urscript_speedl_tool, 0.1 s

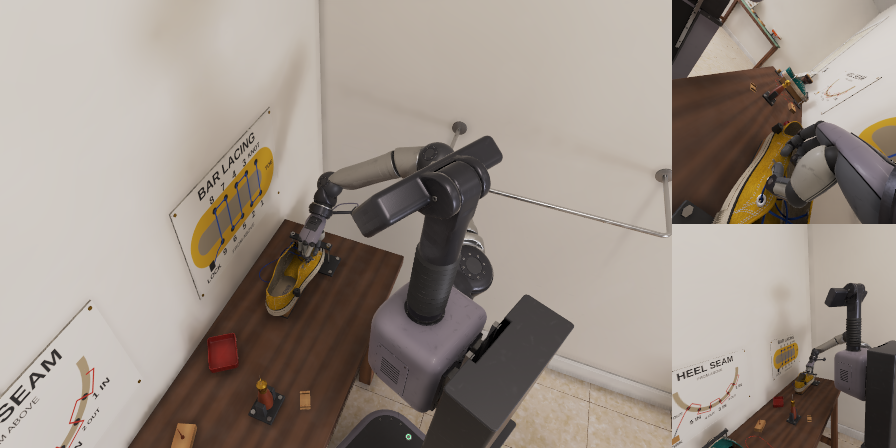R -63 986 805, -9 98 -20, -46 -22 -86, 5, tips 14 27 91, 15 52 92, 5 36 62, -8 34 56. Base. Camera 1098, 0 73 69, 100 0 0

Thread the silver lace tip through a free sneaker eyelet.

speedl(in_tool([-0.005, -0.001, 0.032, 0.00, 0.00, 0.00]), a=5)
rq_move(240)
set_thumb([0.000, 0.000, 0.000])
set_index([0.000, 0.000, 0.000])
set_middle([0.000, 0.000, 0.000])
set_ring([0.000, 0.000, 0.000])
set_base([0.000, 0.000, 0.00])
